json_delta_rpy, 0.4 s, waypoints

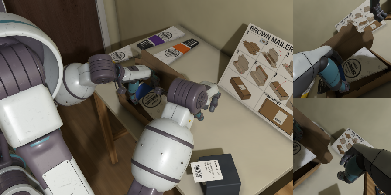R 532 -298 984, 16 5 -99, 95 25 17, 26, tips 21 35 153, 30 81 154, 6 82 155. L 479 -34 926, 21 4 -98, -98 -1 -21, 77, tips 21 -6 153, 30 -104 155, 5 -103 155. Base. Camera -53 -816 1762, 42 61 -67, 79 -61 -7

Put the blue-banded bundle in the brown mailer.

{"right": {"position": {"x": 0.2, "y": -0.7, "z": -0.4}, "rotation": {"roll": 0.1, "pitch": 0.0, "yaw": 0.0}, "thumb": {"thumb_x": 0.1, "thumb_y": -0.3, "thumb_z": 0.1}, "index": {"index_x": 0.0, "index_y": 0.2, "index_z": 0.0}, "middle": {"middle_x": 0.0, "middle_y": -0.7, "middle_z": -0.8}}, "left": {"position": {"x": 8.3, "y": -17.2, "z": -19.3}, "rotation": {"roll": 13.7, "pitch": 0.6, "yaw": 1.7}, "grip": 0.52, "thumb": {"thumb_x": 2.4, "thumb_y": -29.1, "thumb_z": -2.0}, "index": {"index_x": 0.3, "index_y": 17.6, "index_z": -1.0}, "middle": {"middle_x": 0.2, "middle_y": 8.3, "middle_z": -1.2}}, "base": {"forward": 0.2, "left": -0.2, "turn_left": 0.0}}
